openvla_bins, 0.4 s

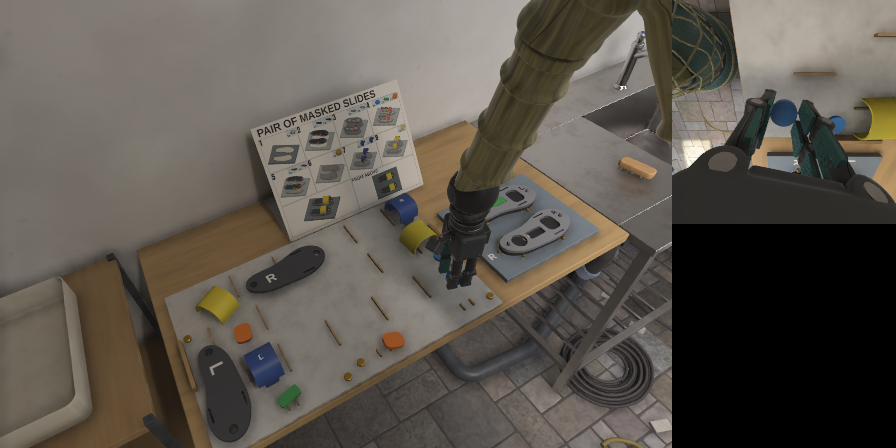R 253 103 947, 5 70 71, -21 -69 70, 33. Base. Camera 853, -7 -70 -71

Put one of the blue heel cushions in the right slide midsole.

199 86 156 128 125 126 66 128 128 128
